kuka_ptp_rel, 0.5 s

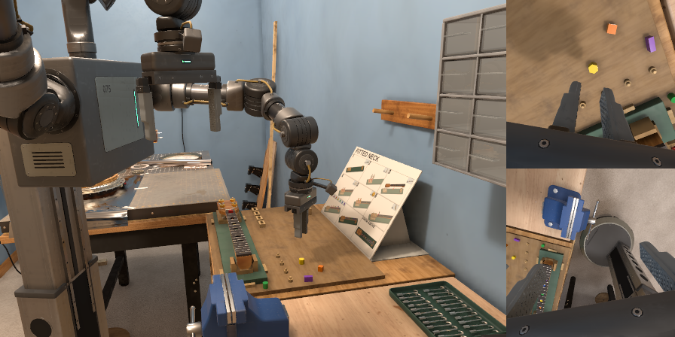R joints 152 39 -124 130 -68 41 -141, 382 -280 1343, 0 0 -100, -70 -72 0, 110. L joints 87 9 -112 74 -68 4 -50, 570 109 991, -1 0 -100, -44 -90 1, 24. Torso joints 906. Base. Camera 577 -877 1417, -13 96 -23, 99 13 -4

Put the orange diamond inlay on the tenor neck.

R: PTP_REL {A1 0.04, A2 -0.31, A3 0.21, A4 -0.04, A5 0.09, A6 0.19, A7 0.33}
L: PTP_REL {A1 -6.53, A2 -15.74, A3 -10.59, A4 -33.03, A5 5.71, A6 13.32, A7 -6.82}
